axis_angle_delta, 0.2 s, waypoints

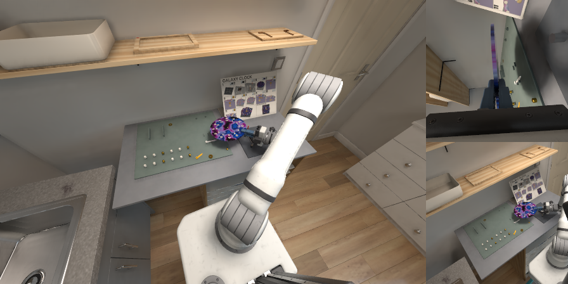R 470 -251 114, 76 63 -13, -9 -9 -99, 6. Base. Head -21 50. Camera -5 122 705, 60 -23 -76, -36 -93 0

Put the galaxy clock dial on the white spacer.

position: -2.0 -5.0 -0.1; rotation: 0.04 0.00 1.00 3.9; gripper: 0.0
base: 0.0 0.0 0.0
